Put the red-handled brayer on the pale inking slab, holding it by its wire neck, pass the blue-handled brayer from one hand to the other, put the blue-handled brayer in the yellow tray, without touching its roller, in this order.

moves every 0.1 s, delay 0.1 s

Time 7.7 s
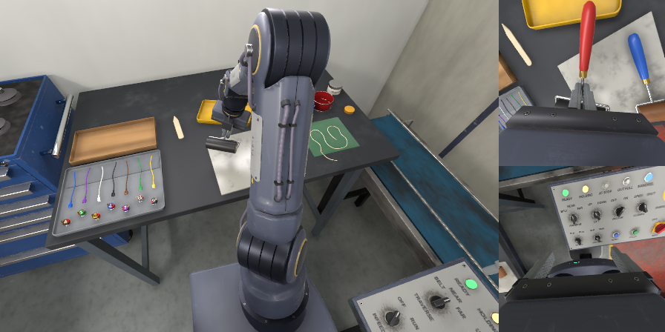C553 R600599257500600499522499403110e554531194 L481647390477596513594525479003e513539327

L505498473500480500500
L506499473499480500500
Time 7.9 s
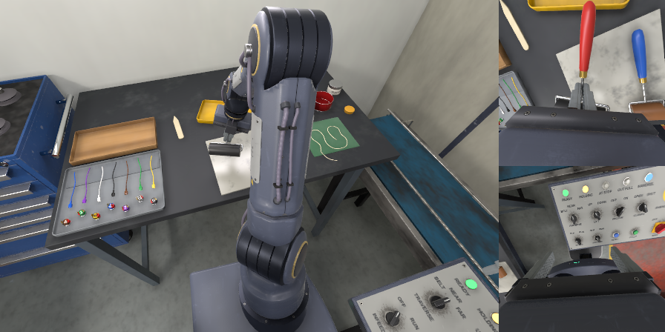C554 R599599257500600499522499403110e554531194 L482647384475596508597526496003e512537322

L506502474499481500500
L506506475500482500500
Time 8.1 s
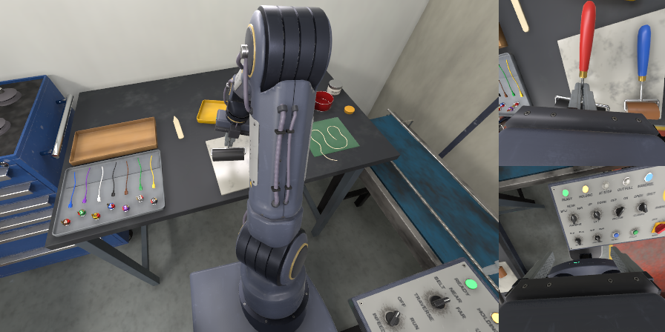C553 R600599257500600499522499403110e554531194 L484647379474596504596526510003e512536321

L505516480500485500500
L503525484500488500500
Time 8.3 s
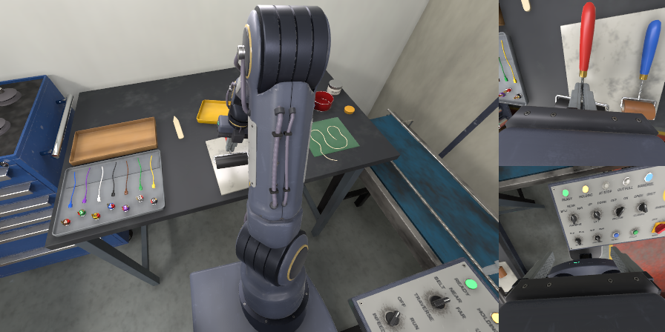C553 R599599257500600499522500403110e554531194 L485649374473596501594526521000e512536321

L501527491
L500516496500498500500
